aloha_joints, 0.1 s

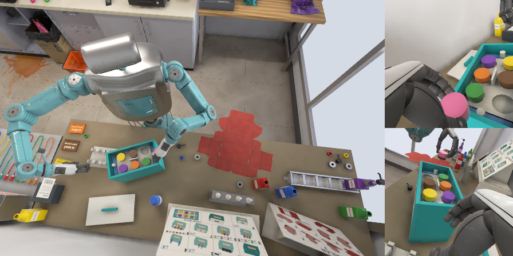R joints 87 71 -83 89 130 -78 -47, 421 -321 263, -33 17 -93, 39 92 3, 50, tips 15 14 124, 21 79 125, 4 79 125. L joints 43 32 -27 127 59 -89 35, 420 88 274, -16 -33 -93, -86 50 -4, 41, tips 15 -18 124, 22 -74 125, 4 -73 125. Torso joints 325. Base. Camera 690 238 1205, -38 5 -93, 16 99 -1
[0.744, 0.553, -0.477, 2.225, 1.037, -1.555, 0.607, 0.42, 0.015, -0.018, 0.124, 0.022, -0.074, 0.125, 0.004, -0.073, 0.125, 1.514, 1.237, -1.448, 1.559, 2.266, -1.356, -0.828, 0.52, 0.015, 0.014, 0.124, 0.021, 0.079, 0.125, 0.004, 0.079, 0.125, 0.325, 0.000, 0.000, 0.000]

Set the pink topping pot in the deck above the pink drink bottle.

[0.843, 0.439, -0.569, 2.231, 1.053, -1.618, 0.652, 0.27, 0.015, -0.022, 0.124, 0.021, -0.071, 0.124, 0.004, -0.071, 0.125, 1.514, 1.237, -1.447, 1.559, 2.266, -1.356, -0.829, 0.52, 0.015, 0.014, 0.124, 0.021, 0.079, 0.125, 0.004, 0.078, 0.125, 0.325, 0.000, 0.000, 0.000]
